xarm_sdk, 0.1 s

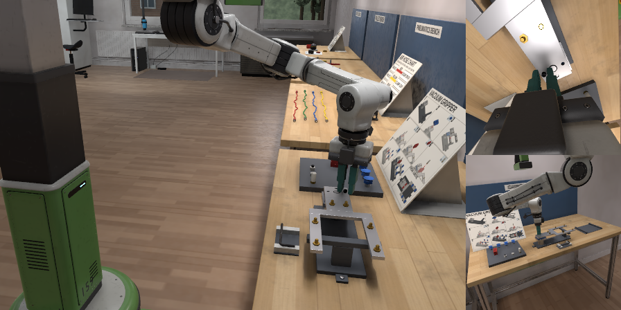R 708 48 94, 0 -1 -100, -95 32 0, 16. Base. Camera 583 -906 528, -16 92 -36, 98 18 2
arm.set_servo_cartesian([707.5, 48.5, 93.6, -179.8, -0.3, -108.6])
arm.set_gripper_position(143)
base.move(0.0, 0.0, 0.0)

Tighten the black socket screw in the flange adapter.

arm.set_servo_cartesian([707.1, 47.7, 93.2, -180.2, 0.0, -79.1])
base.move(0.2, 0.0, 0.0)
